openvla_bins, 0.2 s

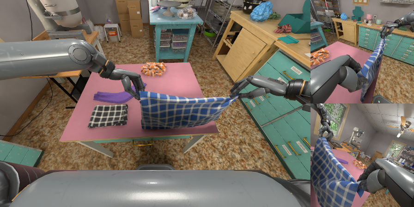R 333 -35 434, -38 41 83, -46 -86 21, 0, tips 14 42 123, 24 51 125, 6 55 126, -13 47 121. L -67 -26 421, 34 88 33, -68 47 -56, 0, tips 16 -45 120, 24 -57 124, 6 -56 123, -13 -53 121. Base. Head 0 54. Camera 700, 0 -58 -81

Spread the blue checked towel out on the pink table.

128 126 149 131 129 131 0 128 128 128 128 128 128 128 128 128 128 128 128 127 126 148 128 122 127 0 128 128 128 128 128 128 128 128 128 128 128 128 128 128 128 128 128
